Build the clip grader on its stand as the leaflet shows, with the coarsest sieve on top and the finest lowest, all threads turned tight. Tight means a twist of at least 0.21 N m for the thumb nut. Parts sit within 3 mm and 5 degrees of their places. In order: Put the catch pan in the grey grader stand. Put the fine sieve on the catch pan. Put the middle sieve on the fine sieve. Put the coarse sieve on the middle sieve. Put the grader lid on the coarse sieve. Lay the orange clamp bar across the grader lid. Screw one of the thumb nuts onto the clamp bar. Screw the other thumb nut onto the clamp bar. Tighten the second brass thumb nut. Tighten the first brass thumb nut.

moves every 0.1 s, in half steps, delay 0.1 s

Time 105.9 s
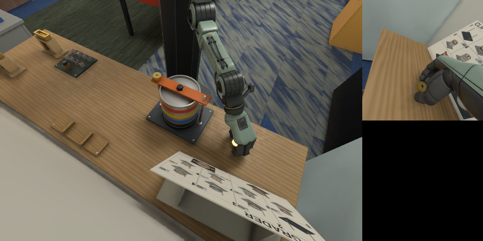C560 R559660317500600500542500409039t519527649i527584650m505585650r484586646e523595426

R500500502t500505500i500494500m500495500r500495500
Rt500506500i500494500m500495500r500495500
Rt500506500i500494500m500495500r500495500
Rt500506500i500494500m500494500r500495500
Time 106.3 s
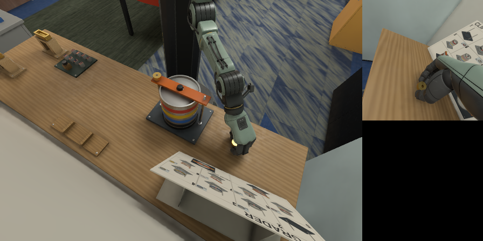C560 R559660317500600500542500409026t520533649i527577650m505579650r484579646e523595426

Rt500503499i500498499m500499499r500494500
Rt500509497i500495498m500498498r500494500
Rt501515495i500493497m500497498
Rt501516495i500491497m500496498
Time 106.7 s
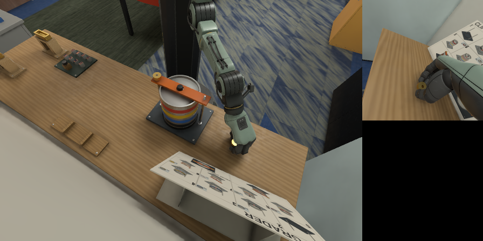C560 R559661317500600500542500409022t520535649i527575650m505578650r484571646e523595426

Rt501515496m500495499
Rm501494498
R500492500
R500482500
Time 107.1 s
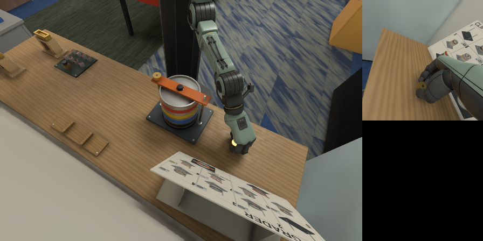C560 R559660317500600500542500409021t520536648i528575650m505578650r484571646e523595426

R500470500
R500462498
R500466500
R500476500
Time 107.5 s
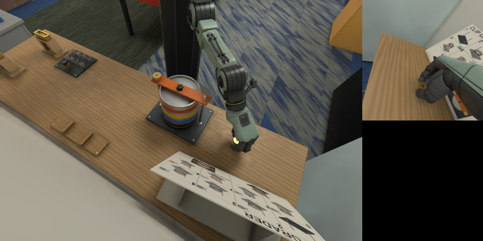C560 R559653317500600500542500409021t520536648i528575650m505578650r484571646e523595427

hold
hold
hold
R493488503500498500500
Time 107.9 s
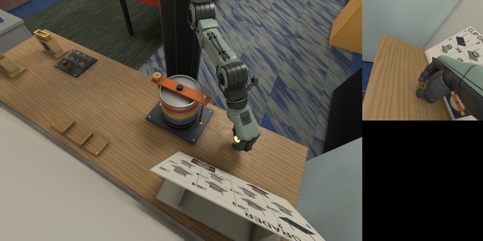C560 R559652317500600500542500409021t520536648i528575650m505578650r484571646e523595427

R488476509500494500500
R480460516500492500500
R470444522500488500500
R463430528500484500500
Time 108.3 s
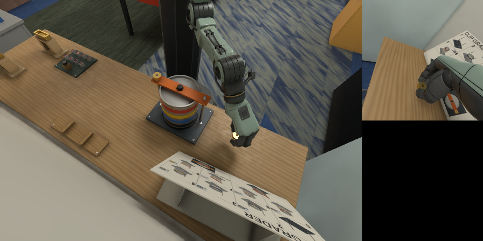C560 R554643320500600499547499412021t520536648i528575650m505578650r484571646e521596429

R457420533500482500500
R453414534500482500500
R453414534501482502500
R453416534501482502500
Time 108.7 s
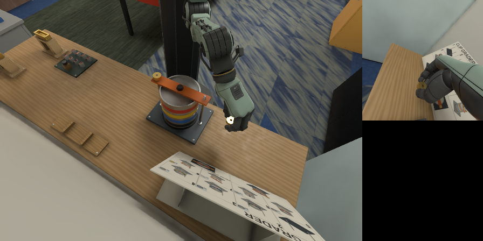C560 R544624328500600498559498419021t520536648i528575650m505578650r484571646e518597431

R453416534502480500500
R447418535502480500500
R443424534502482500500
R442434530502484500500
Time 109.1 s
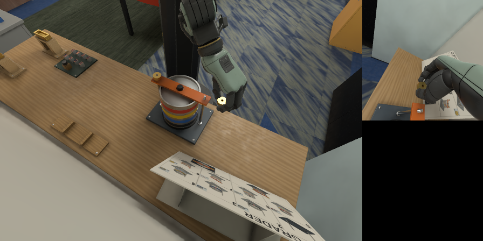C560 R533606335500600497570498429021t520536648i528575650m505578650r484571646e514596428

R445446524500486500500
R457470519500488500500
R471496512502492500500
R485514505
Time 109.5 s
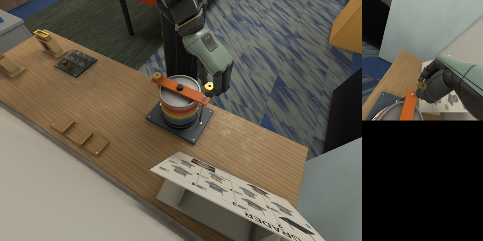C560 R524599340501600496576497435021t520536648i528575650m505578650r484571646e510595425

R496520501
R500514502
hold
R500500500
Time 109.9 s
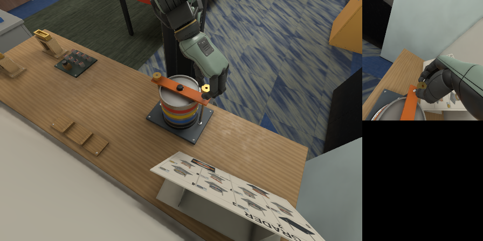C560 R522603340501600497576498435021t520536648i528575650m505578650r484571646e510595427

hold
hold
R502506500
R502514500
R500518500t502514497
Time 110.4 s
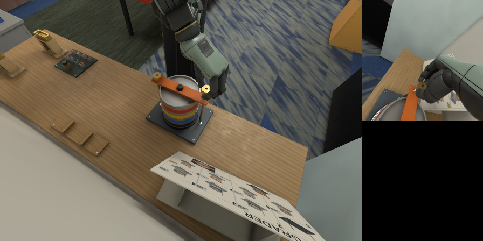C560 R522604340500600497576498435021t520536648i528575650m505578650r484571646e510595428

R500520500
R500518500
R500512500
R500508502
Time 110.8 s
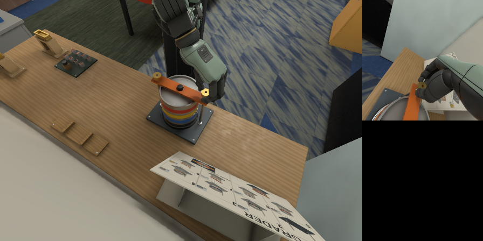C560 R522608340501600497576498435021t521536649i528575650m505578650r484571646e510596429

R500508502
R500504500
hold
hold
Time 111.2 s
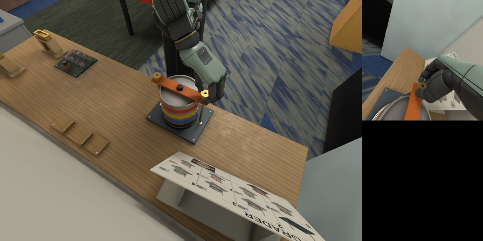C560 R522609340500600497576498435021t521536649i528575650m505578650r484571646e511596430

R500502498504500501500
R500508498506500501500
R500510500506500501500
R500510500
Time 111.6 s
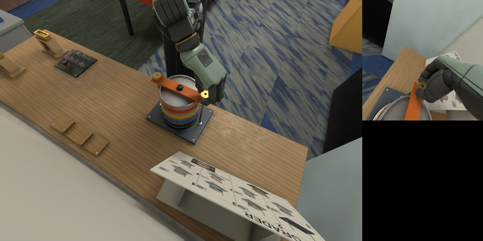C560 R522611340500600500576500435021t521536649i528575650m505578650r484571646e511596429

R500506500
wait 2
Rt500511497i499493498m500495498
Rt500504499i500498499m500498499
R502498500t500499500i500501500m500501500
R502498499r500501500
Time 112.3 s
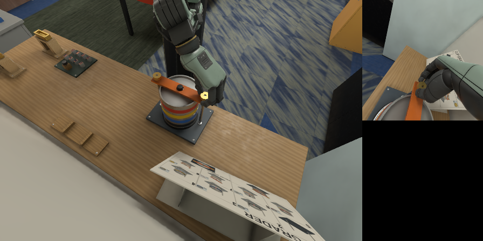C560 R522612340500600501576501435023t520535649i528576650m505579650r484571646e511596429

R503498497i500501500m500501500r500502500
R505498495t501500500i500501500m500501500r500502500
R508498494t500498500i500503500m500503500r500504500
R510498490t500495499i500507500m500507500r500508500
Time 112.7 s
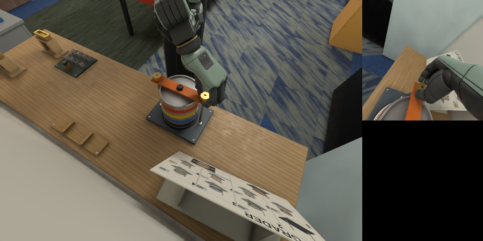C560 R523611339500600501576501435030t520530650i528578650m505580650r484574646e511596428

R511498488t499492498i500510500m500509500r500514500
R510496490498500500500t499491498i500511500m500511500r500515500
R508496492t499490498i499511500m500511500r500512500
R508498494t499491499i499508500r500510500
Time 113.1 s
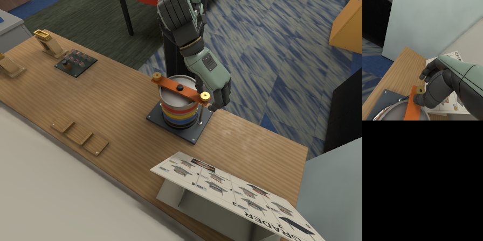C560 R526611337500600500576500435056t520517648i528591650m505593650r484591646e511595427

R521500499m500503500r500506500
R534500502t500500501
R536500494t500504501m500499500
R532500479t501508501
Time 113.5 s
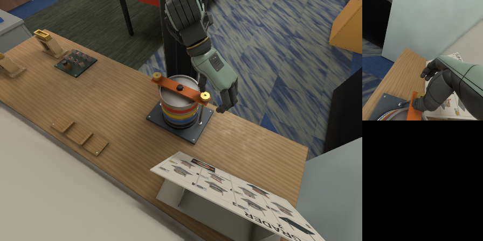C560 R531611336500600500576500435069t520508648i527595650m505596650r484596646e513595426

R518502465t500511501
R502502457t497513500
R480502463t492511500
R461502473
